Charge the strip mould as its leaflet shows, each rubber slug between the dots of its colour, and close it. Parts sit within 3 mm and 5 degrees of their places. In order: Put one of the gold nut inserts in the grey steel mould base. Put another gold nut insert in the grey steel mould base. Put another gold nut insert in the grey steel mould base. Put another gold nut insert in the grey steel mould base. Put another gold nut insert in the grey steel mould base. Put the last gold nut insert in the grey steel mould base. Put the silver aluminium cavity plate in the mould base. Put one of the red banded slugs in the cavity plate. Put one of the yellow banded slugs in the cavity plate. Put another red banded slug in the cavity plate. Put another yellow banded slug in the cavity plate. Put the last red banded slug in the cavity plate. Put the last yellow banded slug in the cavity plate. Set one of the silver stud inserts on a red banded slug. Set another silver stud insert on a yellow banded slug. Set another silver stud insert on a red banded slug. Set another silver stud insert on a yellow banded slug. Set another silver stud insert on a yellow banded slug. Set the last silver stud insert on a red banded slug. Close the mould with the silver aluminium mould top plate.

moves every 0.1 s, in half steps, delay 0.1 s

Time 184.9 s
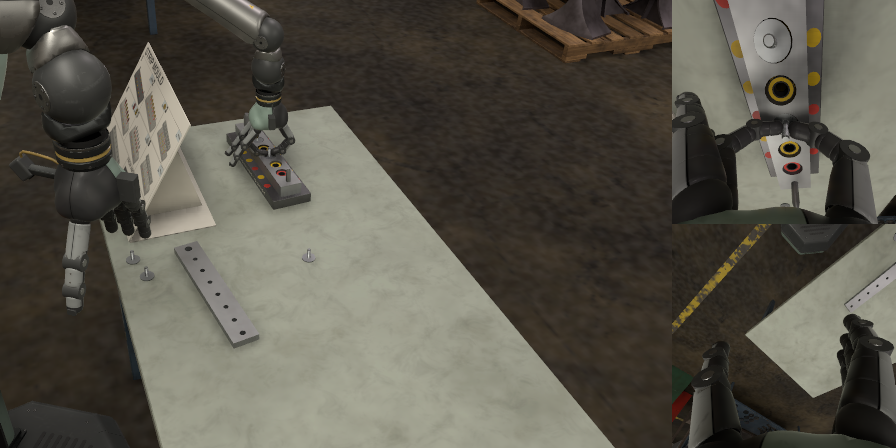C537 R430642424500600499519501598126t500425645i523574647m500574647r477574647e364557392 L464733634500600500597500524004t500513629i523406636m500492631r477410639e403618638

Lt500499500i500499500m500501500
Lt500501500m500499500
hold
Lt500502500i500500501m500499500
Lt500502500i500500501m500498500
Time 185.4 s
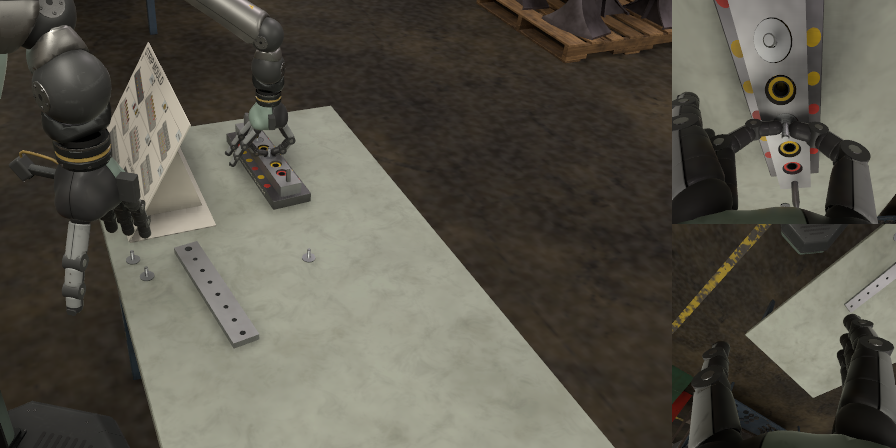C537 R430642424500600499519501598126t500425645i523574647m500574647r477574647e364557392 L464733634500600500597500524006t500514629i523406636m500491631r477410639e403618638

L498496499t500506500i500500501m500494500r500499499
L498494499t500507500i500496497m500491499r500494496
L496480498i500494495m500494500r500491493
L495464493t500501500r500491493
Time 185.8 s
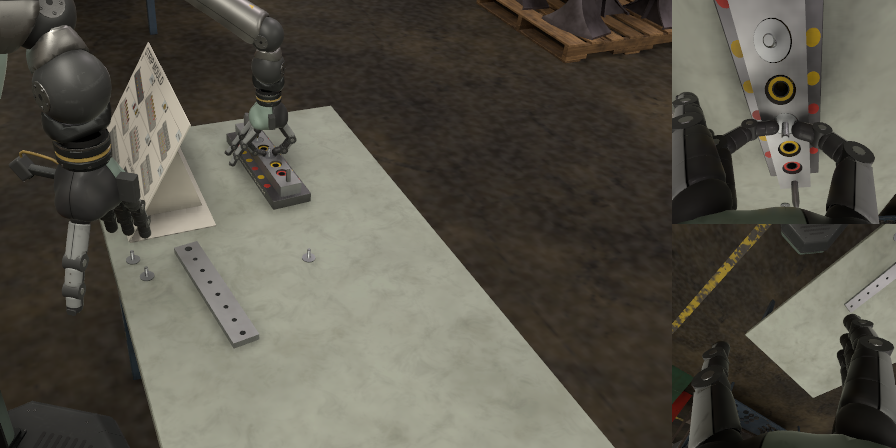C537 R430642424500600499519501598126t500425645i523574647m500574647r477574647e364557392 L464733634500600500597500524015t500518629i523404635m500486631r477408637e403618638

L492460468t500498500i500496496m500500501r500493495
L486468441
L482478414i500496496m500501500r500498498
L479484398i500493494r500499499
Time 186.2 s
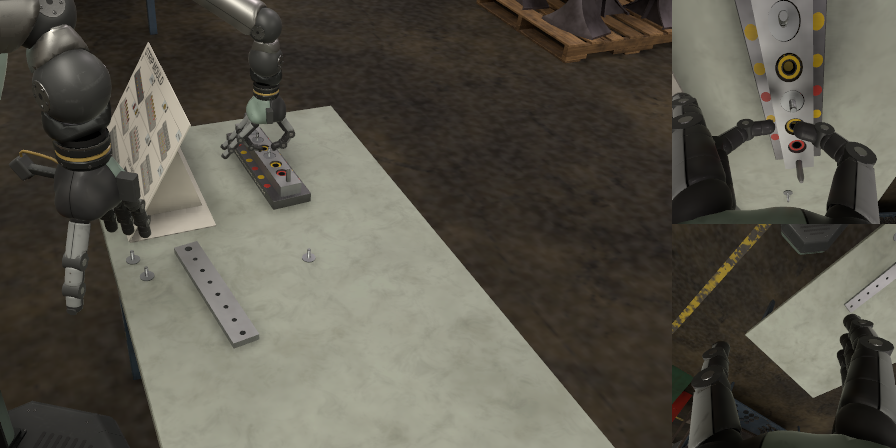C537 R430642424500600499519501598126t500425645i523574647m500574647r477574647e364557392 L463726628500600500597500524019t500519629i523402634m500483631r477398630e400615640

L478486393
L478488393499498502500i500496496e529494479
L479488391
L479488391500498500500
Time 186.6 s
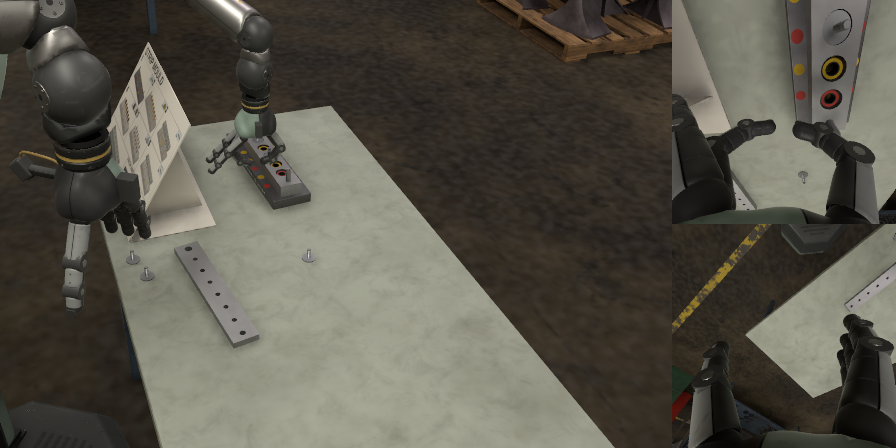C537 R430642423500600499519501598126t500425645i523574647m500574647r477574647e364557392 L459723605500600500597500525017t500518629i523397629m500484631r477397629e404615638

L476490392
L478490393
L476490392
L472492395
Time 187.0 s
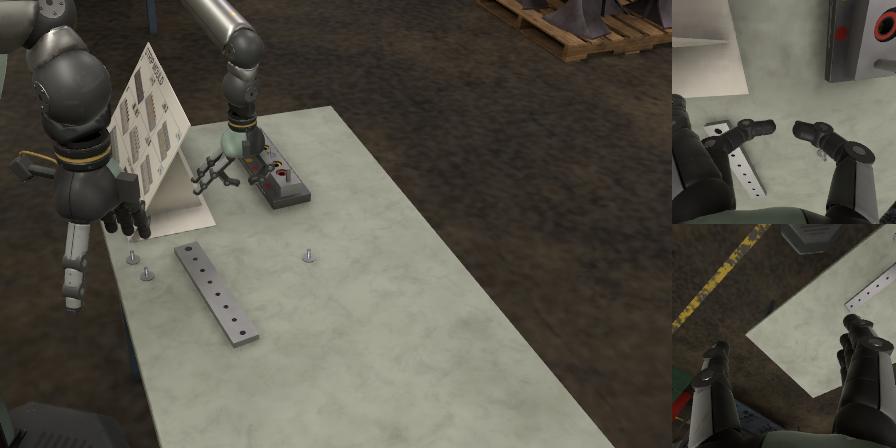C537 R430642423500600499519501598126t500425645i523574647m500574647r477574647e364557392 L454721582500600500597500526017t500518629i523398629m500484631r477397629e412616631

L463496399e548506444
L455500401500498500500e546504443
L443504406500498500500
L431510416
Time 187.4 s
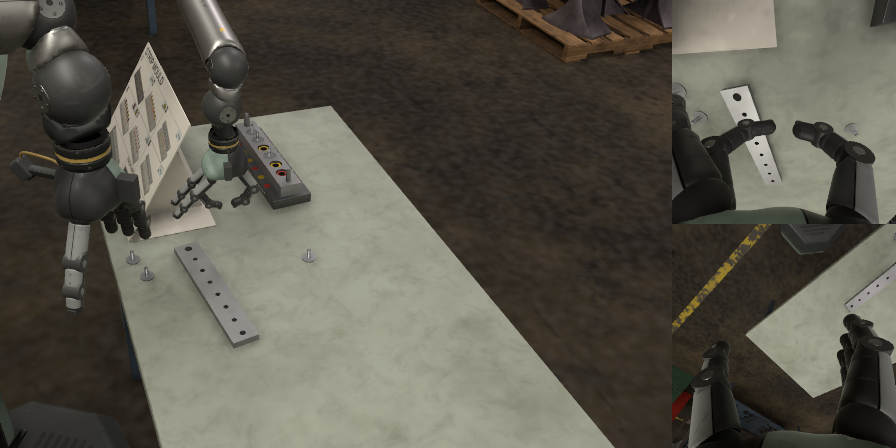C537 R430642423500600499519501598126t500425645i523574647m500574647r477574647e363557392 L447720559500600500597500526017t500518629i523398629m500484631r477397629e422617620

L421518431
L412526444
L405530454499498502500
L407530462
